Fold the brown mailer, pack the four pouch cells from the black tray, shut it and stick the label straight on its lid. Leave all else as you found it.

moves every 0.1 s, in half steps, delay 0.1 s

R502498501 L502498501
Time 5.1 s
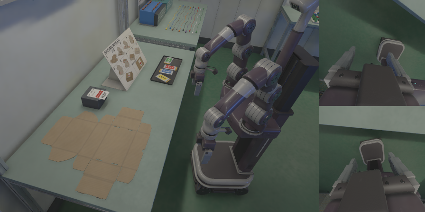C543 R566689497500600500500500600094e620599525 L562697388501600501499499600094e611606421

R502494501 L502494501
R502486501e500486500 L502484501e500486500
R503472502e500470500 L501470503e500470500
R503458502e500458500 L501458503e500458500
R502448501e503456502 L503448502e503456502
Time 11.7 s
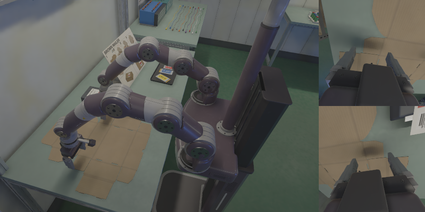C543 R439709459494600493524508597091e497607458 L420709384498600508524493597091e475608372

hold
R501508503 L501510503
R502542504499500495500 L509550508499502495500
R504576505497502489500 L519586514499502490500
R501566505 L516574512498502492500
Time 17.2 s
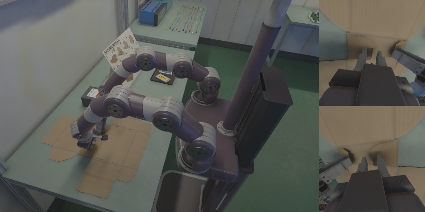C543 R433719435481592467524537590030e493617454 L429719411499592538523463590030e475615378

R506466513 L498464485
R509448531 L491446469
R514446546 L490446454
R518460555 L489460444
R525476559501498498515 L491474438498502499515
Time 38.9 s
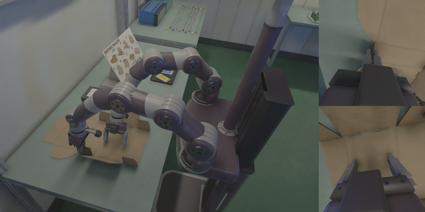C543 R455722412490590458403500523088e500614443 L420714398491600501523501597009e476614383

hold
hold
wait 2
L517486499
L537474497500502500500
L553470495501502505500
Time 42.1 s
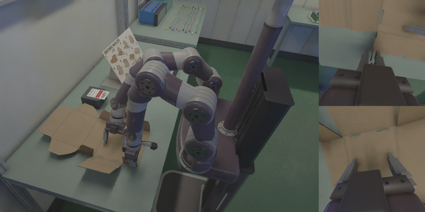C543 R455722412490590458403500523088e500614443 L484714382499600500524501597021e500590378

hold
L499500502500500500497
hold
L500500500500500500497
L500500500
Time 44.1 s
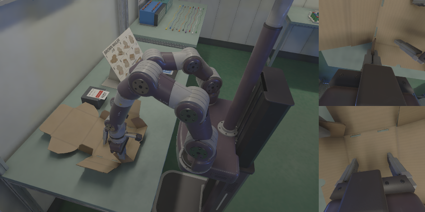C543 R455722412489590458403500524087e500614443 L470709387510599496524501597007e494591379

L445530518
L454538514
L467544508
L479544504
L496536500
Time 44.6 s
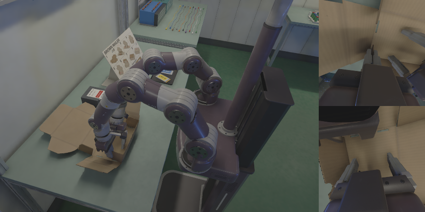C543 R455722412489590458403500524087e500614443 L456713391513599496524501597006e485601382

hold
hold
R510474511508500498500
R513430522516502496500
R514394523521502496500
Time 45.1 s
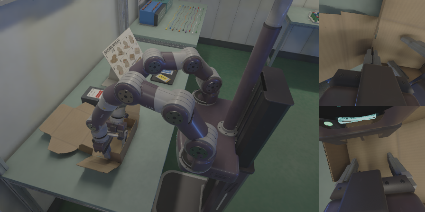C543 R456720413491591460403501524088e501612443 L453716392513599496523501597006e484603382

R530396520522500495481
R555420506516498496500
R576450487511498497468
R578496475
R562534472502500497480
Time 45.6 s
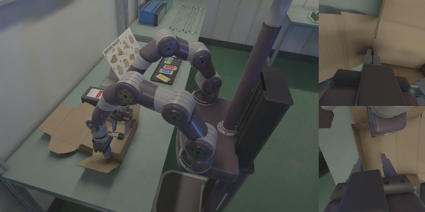C543 R466699416492596473403499525047e514590441 L453716392513599496523501597006e484603382

R533564476
R509574482
R499550490
hold
hold
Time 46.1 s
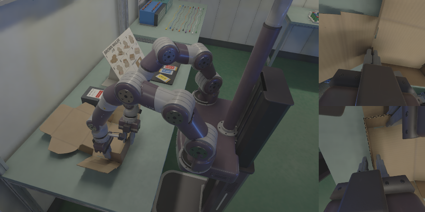C543 R474712410494596474403500525027e511598436 L453716392513599496523501597006e484603382

R502498501501500503473
hold
R500500500500500500500
hold
hold
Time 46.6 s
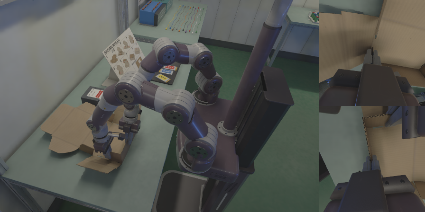C543 R474712411493596474403500526006e512598436 L454716392513599496523501597006e484603382

hold
R501504498 L507518497500502500508
R501508498 L507510497500502500518
L505460499500500500500
L499402502501506503515
L480402506504540509500
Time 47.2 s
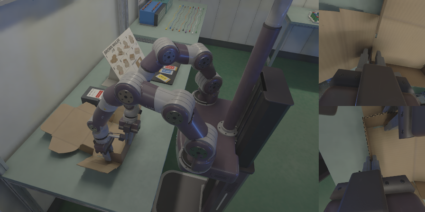C543 R474712411493596474403500526006e512597436 L454715391513599496524501597024e485602382

L459426510506578513516
R498508499 L448446513507600516500
L443456512506608518513
L440478515503610514500
L436502517500612512512
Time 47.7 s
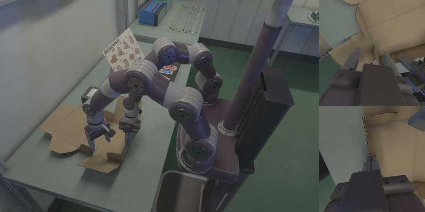C543 R474712410493596474403500526006e512598436 L446697393500600497573502569067e492591380

L428522519497612510500
L428532519495604509500
L452524513497566505500
hold
L500498500501504503500
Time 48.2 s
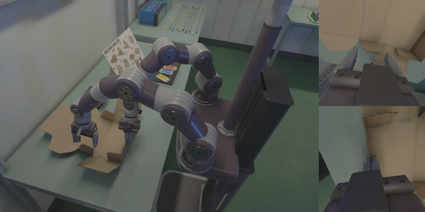C543 R474712411493596474403500526006e512597436 L427700398492600501597508476080e484600381

L503498499
hold
hold
hold
L499500502
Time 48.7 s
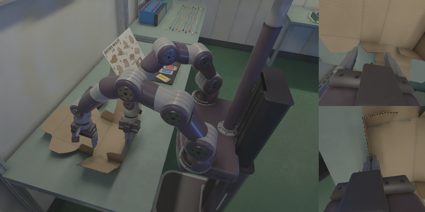C543 R474712410493596474403500526006e512598436 L427700398491600502596509474080e484600381

hold
L500500500
hold
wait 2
L496538495
L495570492498500499497
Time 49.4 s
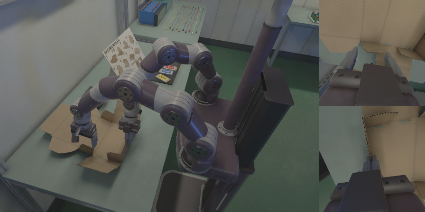C543 R474712410493596474403500526006e512598436 L427701398491600502596510474080e483600381

L511554490498502496500
L532512489497500493500
L552480487497500489500
L568470485497500486500
L575476485496500484500
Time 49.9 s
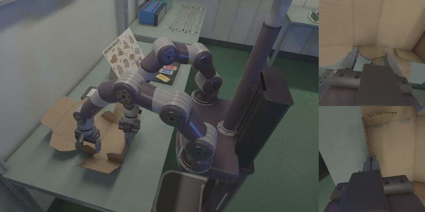C543 R474712410493596474403500525006e512597436 L433707395496600500596504474078e482603381

L574488486496500484500
L567502487
L558512486
L540518489499500502500
L522518495501500505482
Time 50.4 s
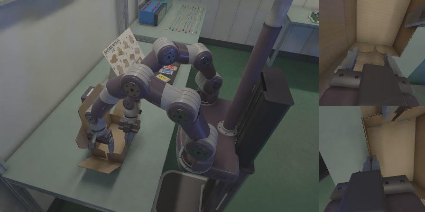C543 R474712410493596474403500525006e512598436 L449705392502600498596497474077e489595380

L513516498502500504500
L512514500
hold
hold
hold
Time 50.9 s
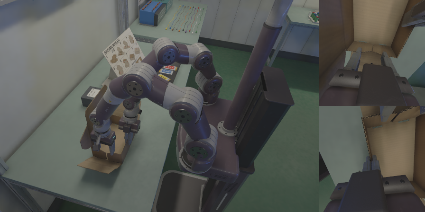C543 R474712410493596474403499525006e512598436 L451706392499600499596501473060e491593380

R501508498500500500524
hold
hold
R500500500
R505472510500500500509
R514424527
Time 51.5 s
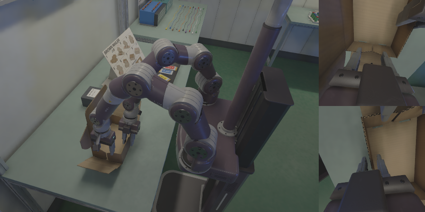C543 R473714410493596474403500525030e511599436 L451706392499600499596500473060e491593380

R523400551502518497495
R531408575507548492500
R532428594510574487494
R525444604508588486500
R511458612505594489496
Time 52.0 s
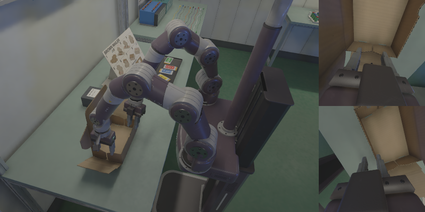C543 R479693425490597480415502553028e524581445 L451706392499600499596500473059e491593380

R497472617502594492500
R489482622501594494496
R485484624500592496500
R481490624502582497500
R471498625502566497500
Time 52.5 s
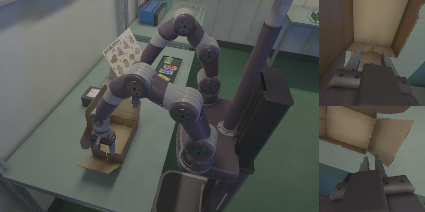C543 R479686452485598490475506597020e530575457 L451706392499600499596500473059e491593380

R466520610501548498500
R464550581502532504500
R473554549504520505500
R486530522
hold
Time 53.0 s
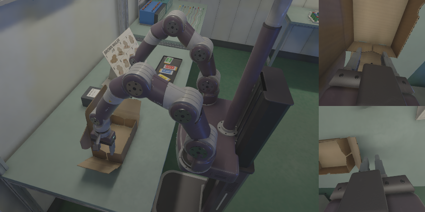C543 R470693480483598497523507597020e521582468 L451706392499600499596500473059e491593380

hold
R501498498501500503500
hold
hold
R502500501
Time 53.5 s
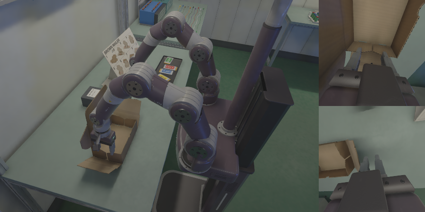C543 R469694480481598498524506597020e521583469 L451706392499600499596500473059e491593380

R494504487492500502520
R482512461475500506500
R472512438462500509538
R469504432456500511500
R468508429458500512523
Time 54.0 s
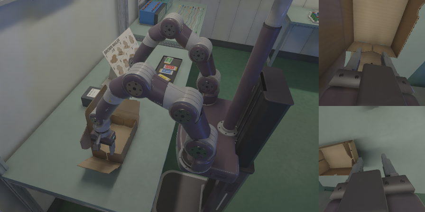C543 R467696475479597487524518596055e519586470 L451706392499600499596500473059e491593380

R469522432463500510500
R471524433471500508497 L504512498
R475522429480500506500
R478520428490500505497
R480514434499500502500
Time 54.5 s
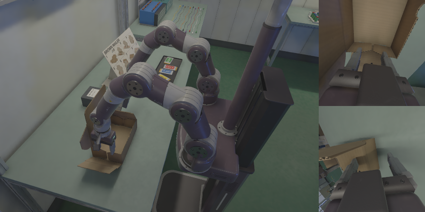C543 R459700456472585456521550584089e513594470 L451706392499600499596501474059e491593380

R486514447516500496497
R493518470540500489500
R497520489553500486497
R498524496552500487500
R498528499546500490497
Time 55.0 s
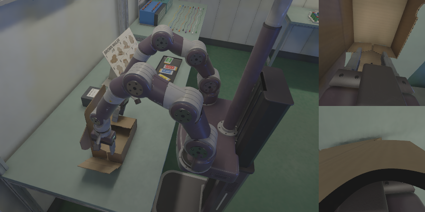C543 R456705445477594476523529593080e508594457 L451706392499600499596501474059e491593380

R500532504544500494500
R501532514539500501497
R501528522531500510500
R503520523525498520497
R505514519519498526500
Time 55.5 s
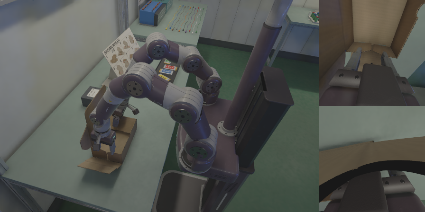C543 R456712448479597511524494597074e504598446 L451706392500600500597500474060e491593380

R504506512513498529497
R505500508508498526500
R504496505506496525497
R502494504504496524500e553524504 Le496506502
R503496502504498516497
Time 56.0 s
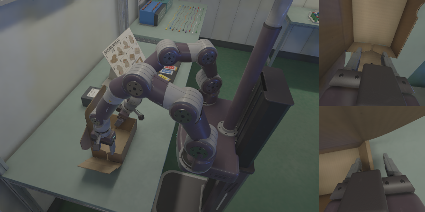C543 R456714451457588520524490597065e516604445 L451706392500600499597500474060e491593380

hold
R502498501499500502497
R501500503500500500500
R501500503500500500497
hold
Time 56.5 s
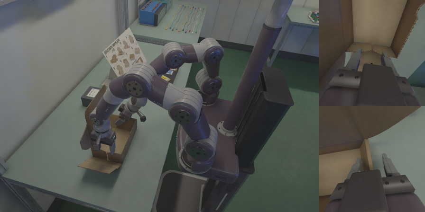C543 R456714451450584520524491597060e521606445 L451706392500600499597500474060e491593380

R502498501500500500497
hold
R502500501502500501497
hold
R500498500501500498494
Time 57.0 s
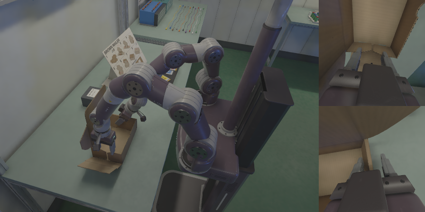C543 R456714451450584520524491597052e521607445 L451706392500600499597500474060e491593380

hold
R500498500500500500494
R502500501
R502500501500500500494
hold
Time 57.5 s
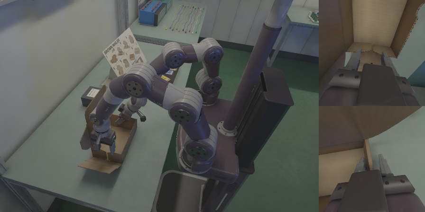C543 R456714451450584520524491597040e521606445 L451706392500600499597500474060e491593380

R502498501500500500494
hold
R502500501500500500494
hold
R502498501500500500494
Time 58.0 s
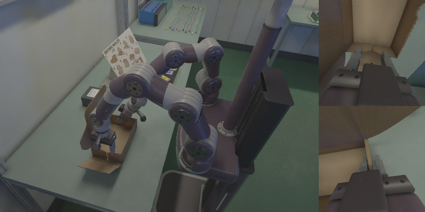C543 R456714451450584520523491597023e521607445 L451706392500600499596500474060e491593380

hold
R501498503502500501494
hold
R501498503503500499495
hold
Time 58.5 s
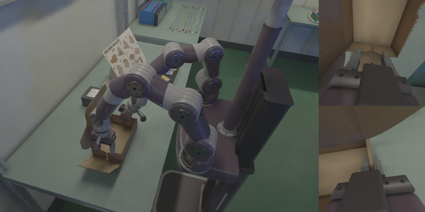C543 R456714451450584519523492597015e522607445 L451706392500600499596500474059e491593380

R501500503503500499495
hold
hold
R501506503503502499510
R501514503503502499507
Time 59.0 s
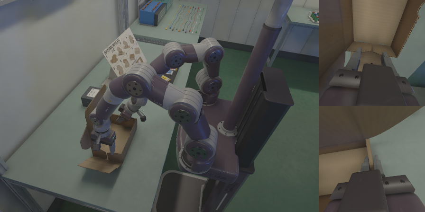C543 R456713451450584519523492597014e522606446 L451706392500600499597500474059e491593380

R501522503
R503524502
R502516501
hold
hold
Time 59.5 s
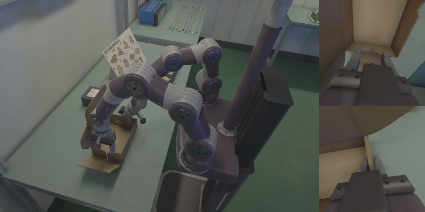C543 R456718451450584520524491597022e520610445 L451706392500600499597500474060e491593380

R502502501502500501494
hold
R502502501502500501494
hold
R502502501503500499494
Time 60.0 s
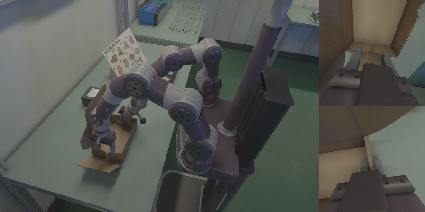C543 R456718451450584520524492597016e521610445 L451706392500600499597500474060e491593380

hold
hold
R501506503505500499508
R501510503
R501518503
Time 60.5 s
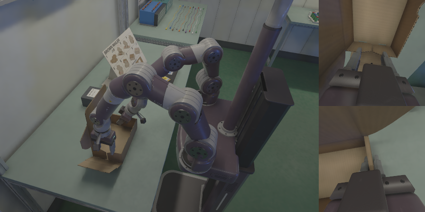C543 R456718451450585519524492597016e521610446 L451706392499600499597500474059e491593380

R501524503
R501528503505500499508
R501528505509500501510
R501528505512500500503
R502524508513500501507
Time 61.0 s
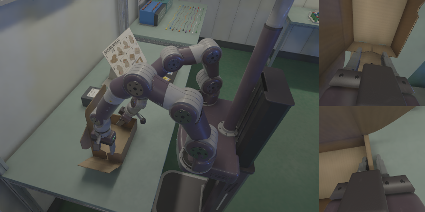C543 R456719451451585520523490597027e519611445 L451706392499600499597501474059e491594380

R502524508513502501500
R503524511516502500500
R500522507512502503500
hold
hold
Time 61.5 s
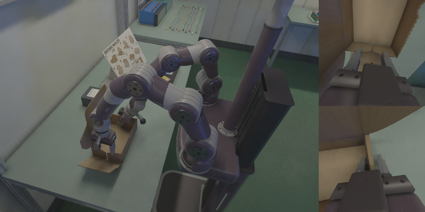C543 R457719452454585526523483596034e517610443 L451706392499600500597500474059e491593380

R498516503503500507497
R498506503502500508494
R498498503501502510500
R498492503499502509494
hold
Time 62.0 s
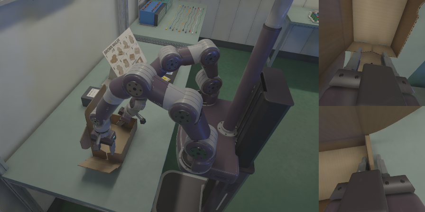C543 R457718452453585524523485596023e518610444 L451706392500600500597500474059e491593380

R499496502501500505494
R499498502502500504500
R498498503503500502494
hold
hold
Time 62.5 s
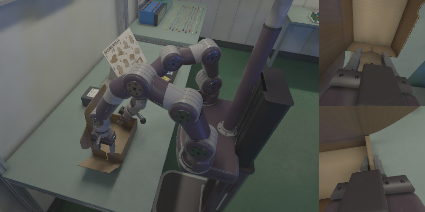C543 R457718451452585523523487596018e519609444 L451706392500600500597500474059e491593380

hold
R499506506
R499514506
R500518504
R499524506
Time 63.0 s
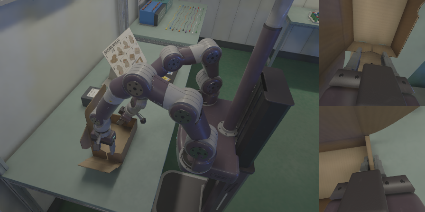C543 R456718451452585522523488597018e519610445 L451706392499600500597501474059e491593380

R500528507
R500528507509502501510
R500528507512500500504
R502524508514500499500
R500522507514500499500
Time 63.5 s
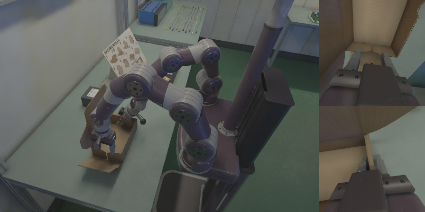C543 R457719452453585525523485596023e518611444 L451706392499600500597501474059e491593380

R501520510513502501503
R501520510511502502500
hold
R500520507
hold
hold
